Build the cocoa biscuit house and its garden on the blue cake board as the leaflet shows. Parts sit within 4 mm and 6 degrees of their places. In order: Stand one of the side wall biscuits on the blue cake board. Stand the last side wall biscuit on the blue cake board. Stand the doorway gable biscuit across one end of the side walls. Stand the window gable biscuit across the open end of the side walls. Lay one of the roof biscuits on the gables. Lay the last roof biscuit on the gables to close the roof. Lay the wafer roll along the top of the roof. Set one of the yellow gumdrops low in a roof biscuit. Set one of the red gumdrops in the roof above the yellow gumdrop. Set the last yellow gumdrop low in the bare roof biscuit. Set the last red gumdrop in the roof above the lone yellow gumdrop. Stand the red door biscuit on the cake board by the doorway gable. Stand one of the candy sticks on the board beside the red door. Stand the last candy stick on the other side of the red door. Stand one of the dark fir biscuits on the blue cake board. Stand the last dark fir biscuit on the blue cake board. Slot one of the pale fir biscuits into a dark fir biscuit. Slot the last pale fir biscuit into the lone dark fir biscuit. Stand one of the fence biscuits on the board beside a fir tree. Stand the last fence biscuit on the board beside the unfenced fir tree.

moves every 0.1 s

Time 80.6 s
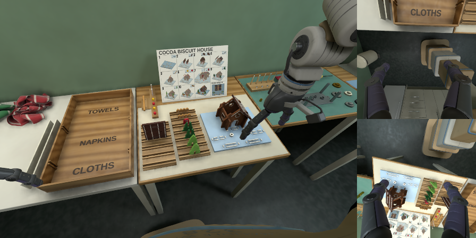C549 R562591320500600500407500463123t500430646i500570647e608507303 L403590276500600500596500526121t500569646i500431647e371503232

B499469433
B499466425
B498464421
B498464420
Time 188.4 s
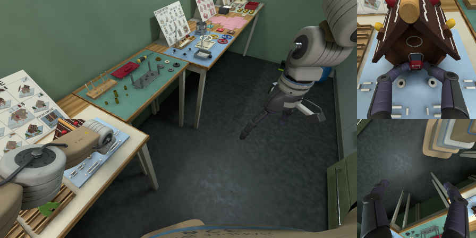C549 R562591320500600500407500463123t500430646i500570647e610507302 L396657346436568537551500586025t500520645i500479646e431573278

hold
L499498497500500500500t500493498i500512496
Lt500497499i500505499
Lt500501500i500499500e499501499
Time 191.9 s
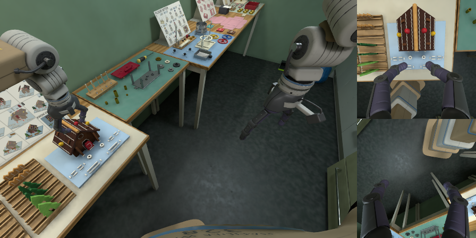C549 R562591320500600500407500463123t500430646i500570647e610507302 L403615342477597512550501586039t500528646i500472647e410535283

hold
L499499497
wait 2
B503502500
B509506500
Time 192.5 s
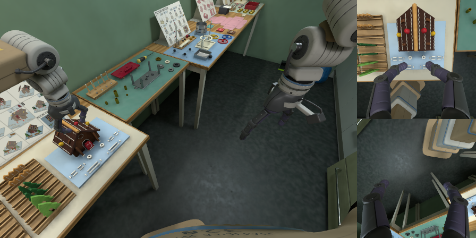C549 R562591320500600500407500463123t500430646i500570647e610507302 L403615343477597513550501586039t500528646i500472647e409535283

B515511500
B522515500
B528518500
B533522500
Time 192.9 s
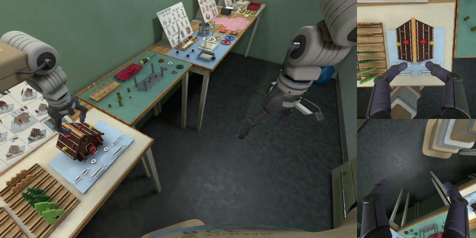C549 R561591321500600500407500463123t500430646i500570647e609507303 L402615343477597512550501586039t500528646i500472647e410535284

B536525500
B539526500
B541527500
B541528500
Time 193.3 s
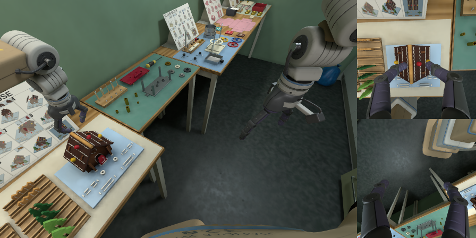C549 R562591320500600500407500463123t500430646i500570647e610507302 L403615342477597512550501586039t500528646i500472647e410535283

B541527500
B539526499
B536524499
B531521500
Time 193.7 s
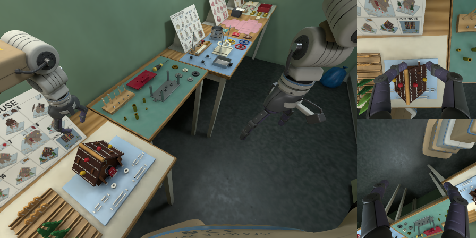C549 R562591320500600500407500463123t500430646i500570647e611507301 L403615342477597512550501586039t500528646i500472647e410535282

B527518500
B521514500
B514509500
B507505500
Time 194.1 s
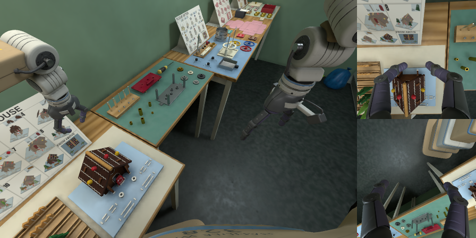C549 R562591320500600500407500463123t500430646i500570647e611507301 L403615342477597512550501586039t500528646i500472647e410534283

hold
hold
hold
hold
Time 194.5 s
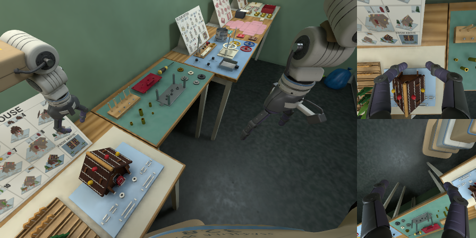C549 R562591320500600500407500463123t500430646i500570647e610507302 L403615342477597513550501586039t500528646i500472647e409535283

hold
hold
hold
L498499496i500501500
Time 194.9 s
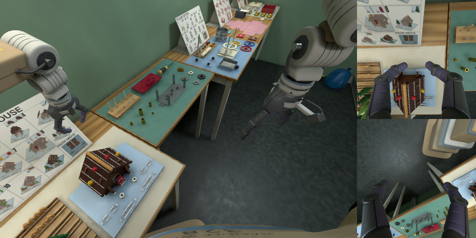C549 R562591320500600500407500463123t500430646i500570647e610507301 L403615342477597512550501586039t500528646i500472647e410535283

L491501489501499500500t500491500i500505500
L483504481501497499500e472496489
L474506470502492498500t500496500i500505500e460491481
L469507460504485497500t500497500i500505500e454490474
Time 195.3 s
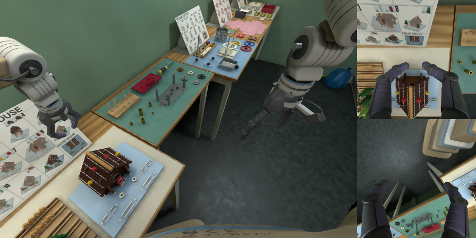C549 R562591320500600500407500463123t500430646i500570647e610507301 L396617336477597513545499589027t500520646i500477646e398533278

L467507455506477496500i500505500e452496468
L468505454507471494500i500503499e456499465
L469503456508467493500t500495499i500508498e460499462
R500499499 L469503458508465492500t500499500i500503500e465502461
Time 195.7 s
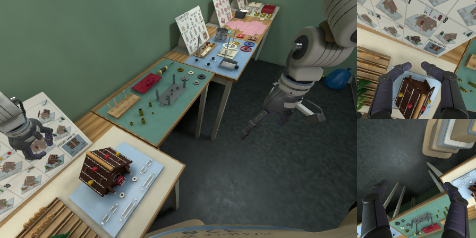C549 R562591320500600500407500463123t500430646i500570647e610507302 L383620318479597515507486599018t500517645i500482646e378531262

L469503459508465492500t500496498i500507498
L468503461508465493500t500503501i500497501
L467503461507465493500t500503501
L467503463507466492500
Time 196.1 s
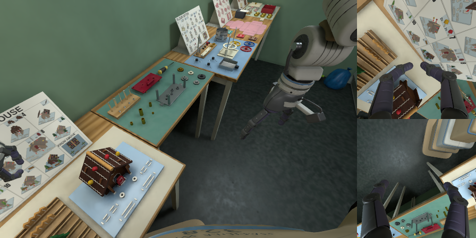C549 R562590320500600500407500463123t500430646i500570647e610507302 L370621301481597517456477587017t500518646i500484646e366534243

L465504463507465492500
L464504465507465492500
L463505466507465492500
L463506468507466492500
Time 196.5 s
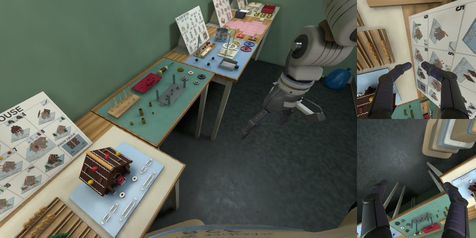C549 R562590320500600500407500463123t500430646i500570647e610507302 L357623289484597518421476556020t500519646i500482646e360537224

L462508469507465492500
L462509470507465492500
L462511472506466492500
L461514472506466492500
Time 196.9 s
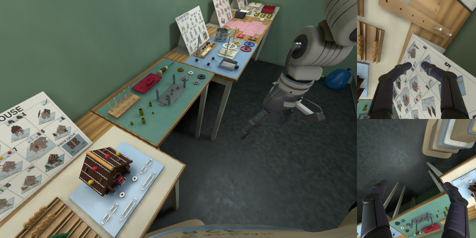C549 R562590321500600500407500463123t500430646i500570647e610507302 L338628275486597520401486501020t500519646i500482646e360540212

L460518473506466492500
L460522475506469493500
L464527479504477494500
L471530485503485496500
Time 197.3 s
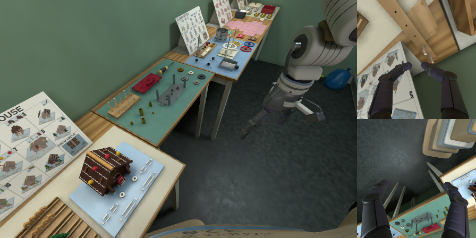C549 R562590321500600500407500463123t500430646i500570647e610507302 L323637265488597522408498461020t500519646i500482646e360543212

L482527492502491499500
L492521497
L499511500
L501503500
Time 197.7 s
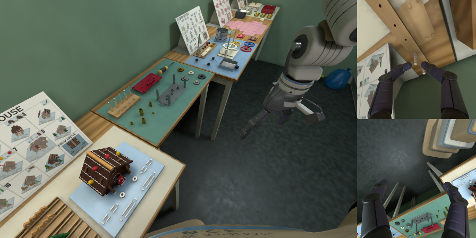C549 R562590321500600500407500463123t500430646i500570647e611507302 L316648262489597522413501451020t500519646i500482646e361548217

hold
hold
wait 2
L502498500
L503497502
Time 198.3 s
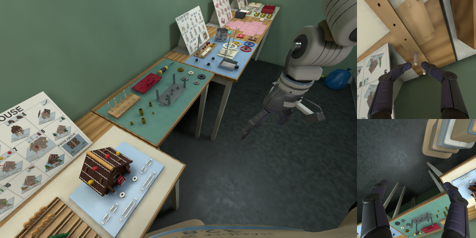C549 R562590321500600500407500463123t500430646i500570647e611507302 L316648263488597522413501451020t500519646i500482646e361548217

L503497502
hold
hold
L501506500
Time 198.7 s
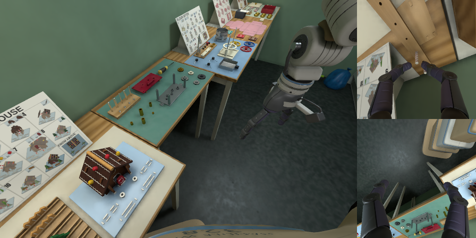C549 R562590321500600500407500463123t500430646i500570647e610507302 L316648263488597522413501451020t500519646i500482646e361548218

L501514501
L501517501
L501516501499500500500
L501513501
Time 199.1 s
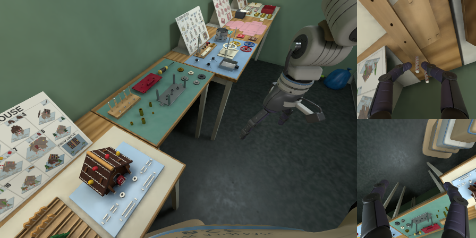C549 R562590321500600500407500463123t500430646i500570647e611507302 L316656264489597521413501451020t500519646i500482646e362553222

L501509501
L501504499
hold
hold
hold
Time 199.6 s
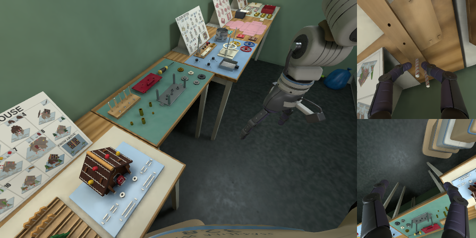C549 R562590321500600500407500463123t500430646i500570647e611507302 L316658264488597521413500451020t500519646i500482646e363555224

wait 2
Lt500495500i500504500
hold
Lt500495500i500504500
Lt500495500i500504500
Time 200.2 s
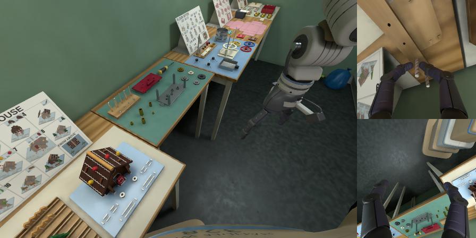C549 R562590321500600500407500463123t500430646i500570647e610507302 L316658264488597521413500451010t500513646i500486646e363555224

Lt500495500i500504500
Lt500495500i500505500
Lt500499500i500502500
Lt500497499i500505498
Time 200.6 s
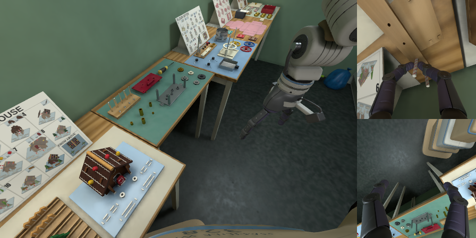C549 R562590321500600500407500463123t500430646i500570647e610507302 L316658264488597521413500451005t500510646i500488647e363555224

Lt500495497i500508496
hold
Lt500494498i500508497
Lt500494498
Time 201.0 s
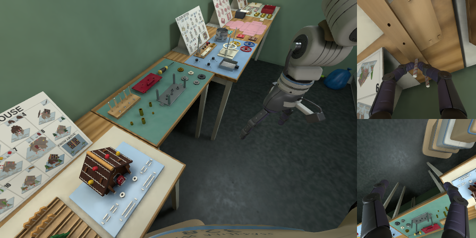C549 R562590321500600500407500463123t500430646i500570647e611507302 L316658264488597521413500451004t500509646i500489646e363555224

L502493500
L503484500
L512478499
L527480497e495478475
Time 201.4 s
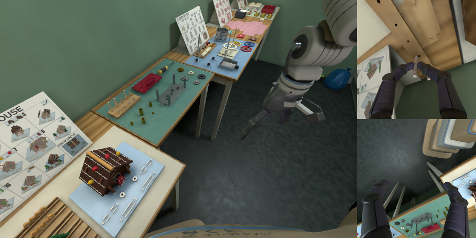C549 R562590321500600500407500463123t500430646i500570647e611507302 L319652264488597522413500451003t500509646i500489646e361551220

L543483497e496480471
L555485498e499485470
L561487499e500490476
L563489500
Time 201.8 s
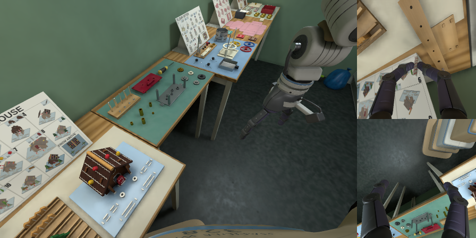C549 R562591321500600500407500463123t500430646i500570647e610507303 L338647264487597522413500451003t500509646i500489646e360544208

L564490502
L565492503500500499500
L563493503
L564493505
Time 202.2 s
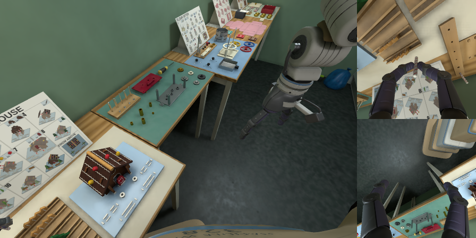C549 R562591321500600500407500463123t500430646i500570647e610507303 L368644266487597522413500450003t500509646i500489646e360544207

L565493507
L563495508e502508548
L564495510
L563495512
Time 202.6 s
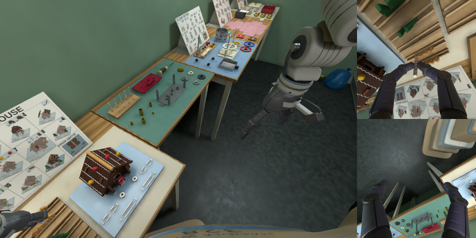C549 R562591321500600500407500463123t500430646i500570647e610507303 L395642270488597522413500451003t500509646i500489646e361548226

L564497513
L562497516e545503591
L561498518e560487592
L560498521e573481581
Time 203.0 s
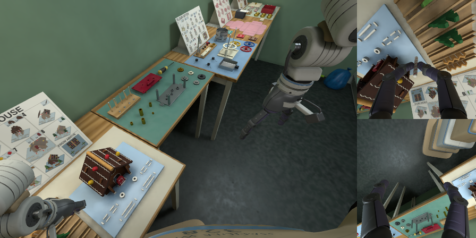C549 R562591320500600500407500463123t500430646i500570647e610507302 L420642277488597522413501451003t500509646i500489646e379549263

L558499524e572486558
L556500528500500500500e567489540
L554503533501500500500e559495528
L548505538e546501517
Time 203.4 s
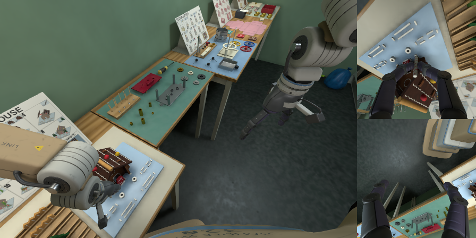C549 R562591320500600500407500463123t500430646i500570647e610507302 L443643291487597522413500451003t500509646i500489646e407544282

L540509542
L530511544
L519514538
L508515526
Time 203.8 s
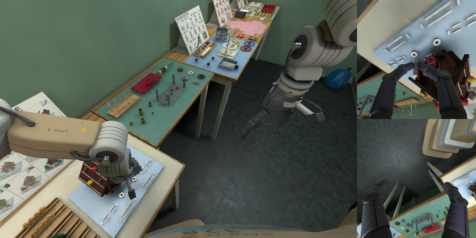C549 R562591320500600500407500463123t500430646i500570647e609507302 L454648308487597522413499450003t500509646i500489646e420548285

L501512514
hold
hold
L499499498501500500500
